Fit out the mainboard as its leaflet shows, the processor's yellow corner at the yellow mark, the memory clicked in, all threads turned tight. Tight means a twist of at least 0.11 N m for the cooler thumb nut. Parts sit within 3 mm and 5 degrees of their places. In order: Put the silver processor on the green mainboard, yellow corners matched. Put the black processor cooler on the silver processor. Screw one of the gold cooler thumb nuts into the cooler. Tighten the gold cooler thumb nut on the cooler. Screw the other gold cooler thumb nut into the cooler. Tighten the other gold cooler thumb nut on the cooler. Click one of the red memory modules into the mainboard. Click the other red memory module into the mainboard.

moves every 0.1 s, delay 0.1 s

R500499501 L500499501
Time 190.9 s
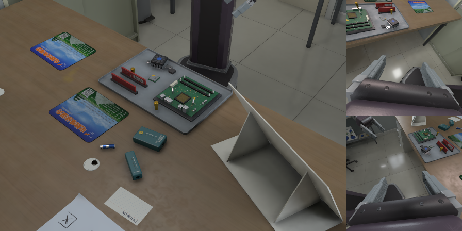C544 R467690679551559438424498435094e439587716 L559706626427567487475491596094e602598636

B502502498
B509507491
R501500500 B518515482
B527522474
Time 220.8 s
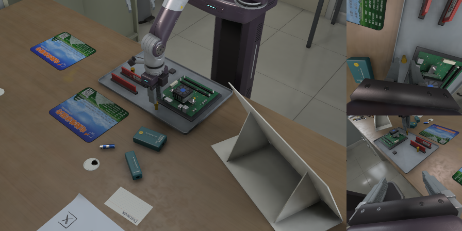C544 R465713635522559422404498472094e455611681 L485738518500600500558500582027e522632552

L501506500
L501509500
L501509500500500500500
L501507500
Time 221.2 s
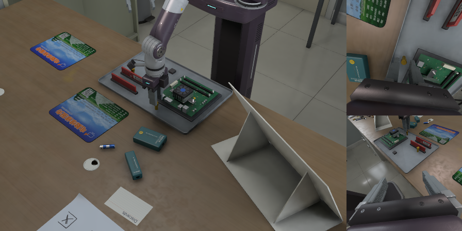C544 R465713635522559422404498472094e455611681 L485741518500600500550500587027e522634551

L501504501
hold
L501500500
L501499500500500500480
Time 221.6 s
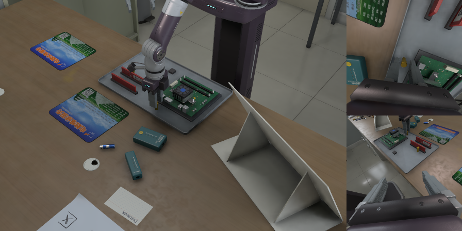C544 R465713635522559422404498472094e455611681 L485743518500600500550500587027e521636551

L501499500
hold
hold
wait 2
L501491500
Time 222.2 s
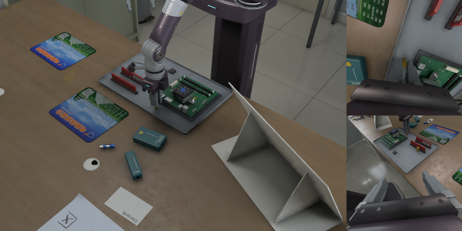C544 R465713635522559422404498472094e455611681 L485743518500600500550500587014e521636551

L501483500
L501476500
L502472501500499500500
L507471501500493500500
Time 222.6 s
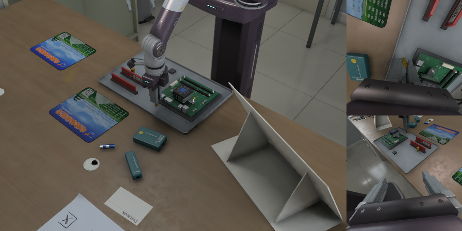C544 R465713635522559422404498472094e455611681 L485737518500600500550500587014e522632552

L514474501500486500500
L524477501501476500500
L534480501501468500500
L539487502500464499500
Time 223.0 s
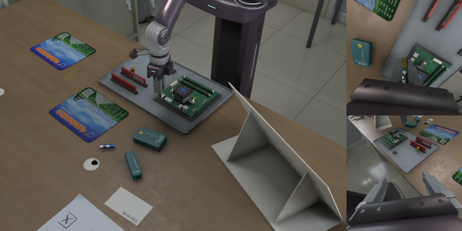C544 R465713635522559422404498472094e455611681 L490726518499600500531500595014e527621553

L540494502500463499500
L539498502500463500500
L539501501500463500500
L537507501501464499500
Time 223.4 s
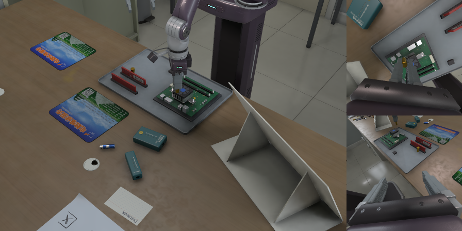C544 R465713635522559422404498472094e455611681 L506723519499600500479500598014e536612553

L532514502501468499500
L520517501500477500500
L509516501499488500500
L503509501499495500500
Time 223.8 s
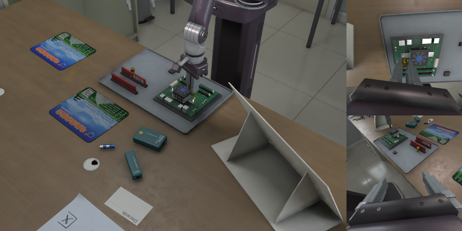C544 R465713635522559422404498472094e455611681 L518728519499600500438499579014e541613550

L501502501
L500500501500500500500
L500499500
hold
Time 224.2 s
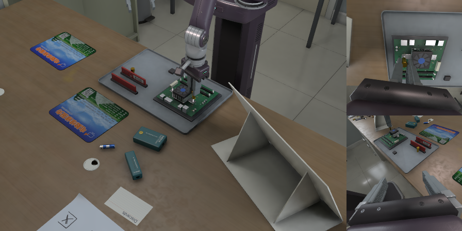C544 R465713635522559422404498472094e455611681 L519731519500600500435500576014e540614549

L501499500
L501501501
L501503501
L501504501
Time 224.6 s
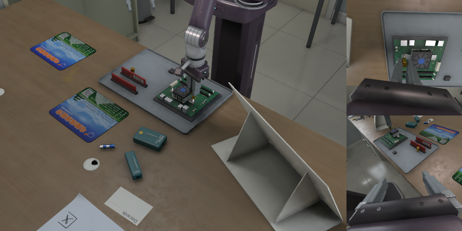C544 R465713635522559422404498472094e455611681 L519731519500600500435500576014e540614549

L501504501
hold
L501501500
hold
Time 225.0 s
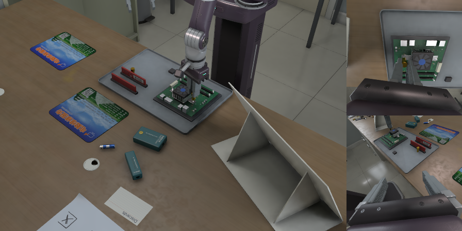C544 R465713635522559422404498472094e455611681 L519733520500600500435500576014e540615549

hold
hold
hold
L500502500
L500504500500504500500
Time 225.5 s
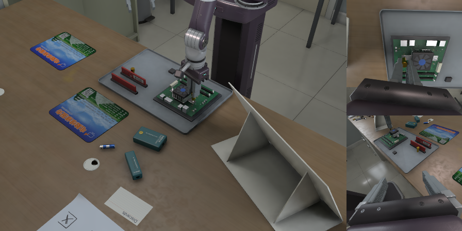C544 R465713635522559422404498472094e455611681 L519733519500600500435500576014e540616549

L501504500500525500500
L501502500500547500500
L501500500500558500500
L501500500499559500500
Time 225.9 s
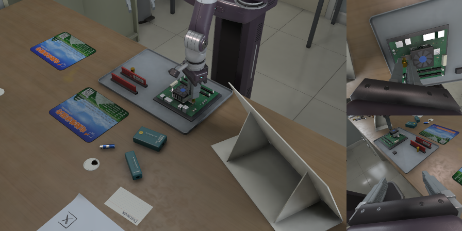C544 R465713635522559422404498472094e455611681 L519735520500600500465500594014e539617548

L501500500500560501500
L501500500500561500500
L501500500500560500500
L501500500500560500500
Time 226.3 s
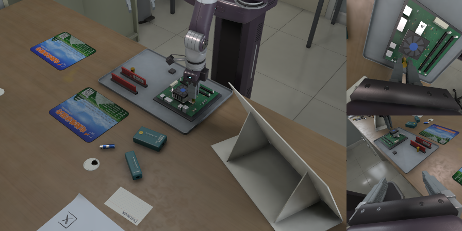C544 R465713635522559422404498472094e455611681 L519735520500600500550500587014e540617548

L501500500500560500500
L501499500500561500500
L501500500500560500500
L501500499500560500500
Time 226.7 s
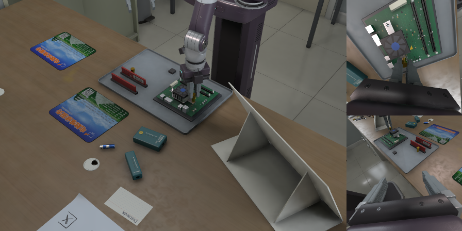C544 R465713635522559422404498472094e455611681 L519735520500600500599500517014e540617548

L501499499500561500500
L501499499500560500500
L501500499500561500500
L501500499500560500500
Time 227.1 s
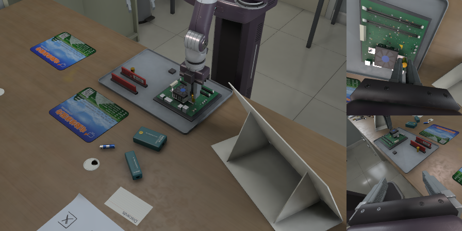C544 R465713635522559422404498472094e455611681 L519735520500600501575500434014e540617548

L501499499499561500500
L500499499499561500500
L500499499500560500500
L500499499500560500500
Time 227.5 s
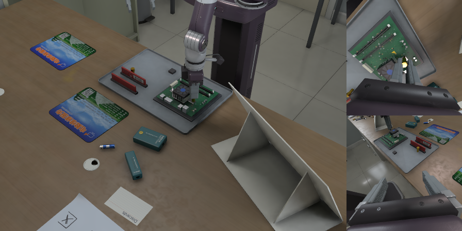C544 R465713635522559422404498472094e455611681 L519735520501600500497500400014e540617548

L500499499500560500500
L500499499500560501500
L500499499500560501500
L500499500499561501500
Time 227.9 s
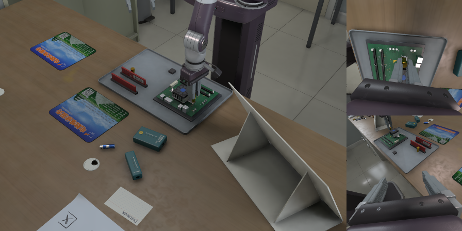C544 R465713635522559422404498472094e455611681 L519735519501600500421501439014e540618548

L500499500499561500500
L500499500499557500500
L500499500500536500500
hold
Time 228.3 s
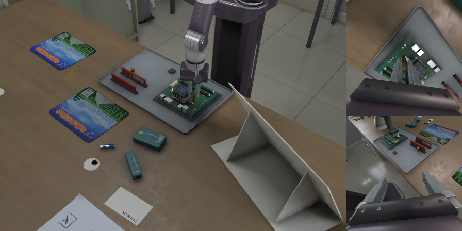C544 R465713635522559422404498472094e455611681 L519735519500600500402500521014e540618549

L500499500500502501500
hold
hold
L500498500500499500510
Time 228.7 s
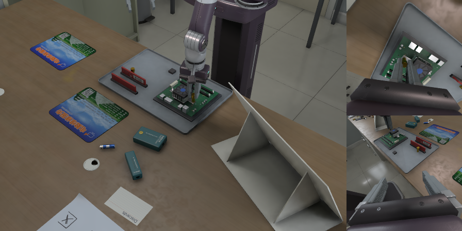C544 R465713635522559422404498472094e455611681 L519735519500600500405500533014e540618548

L500497500500495500509
L501497500500475501500
L502498501500453501500
L502499501500442500500
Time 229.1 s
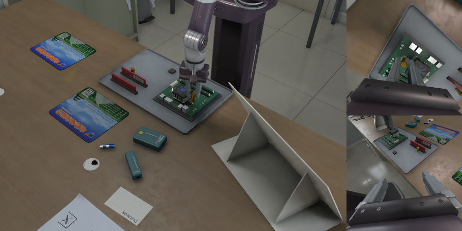C544 R465713635522559422404498472094e455611681 L519734519500600500403500526023e540617549

L501500501500440500500
L500500500500440500500
L500499500500440500500
L501499501500439500500
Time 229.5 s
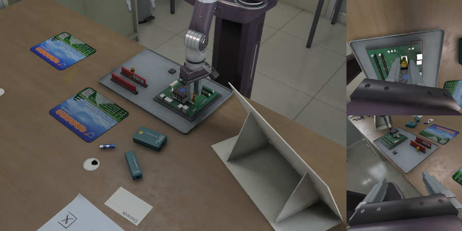C544 R465713635522559422404498472094e455611681 L519734519500600500422500437023e540617549

L501499501500440500500
L501499500500440500500
L501499500500440500500
L501500500500439500500
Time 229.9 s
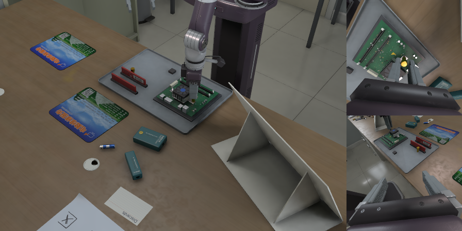C544 R465713635522559422404498472094e455611681 L519734519500600500499500400023e540617549

L501500501500440500500
L501499501501440500500
L501499501500440500500
L501500500500440500500
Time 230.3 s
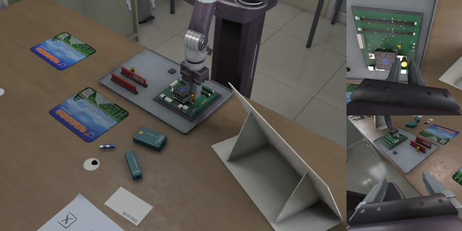C544 R465713635522559422404498472094e455611681 L519734520501600500570500428023e540617549

L501500500500439501500
L501499500500440501500
L500499501500439500500
L500499501500440500500
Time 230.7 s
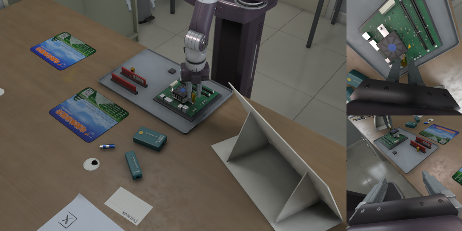C544 R465713635522559422404498472094e455611681 L519734519500600501600500509023e540617549

L501499500500440500500
L501499500500441500500
L501499500500440500500
L500499500499440500500
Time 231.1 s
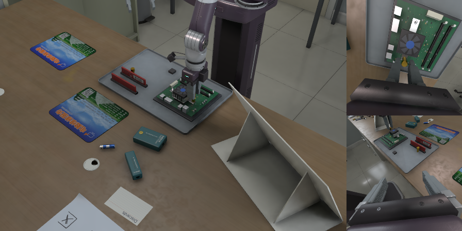C544 R465713635522559422404498472094e455611681 L519734519500600501547499588023e540618549

L501499500499440500500
L501499501500440500500
L501499501500444500484
L500499500500464500500
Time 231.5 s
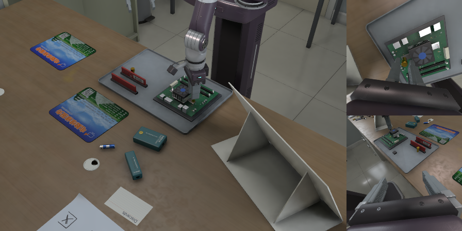C544 R465713635522559422404498472094e455611681 L519734519500600500462500593023e540617549

L500499500499486500500
hold
hold
hold
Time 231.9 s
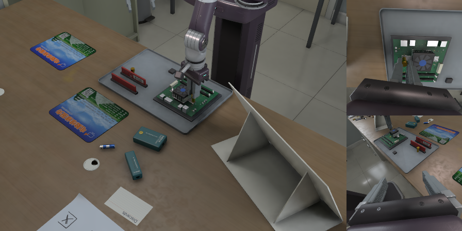C544 R465713635522559422404498472094e455611681 L519734520500600500434500575014e540617549

L501499500500525500500
L501499500500550500500
L501499500500560500500
L501500500500560500500
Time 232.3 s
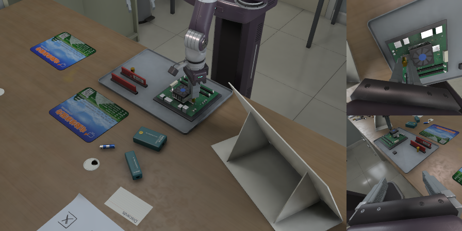C544 R465713635522559422404498472094e455611681 L519734520500600500475500597014e540617549

L500499500500560500500
L501499500500560500500
L501499500500561500500
L501499500501560500500
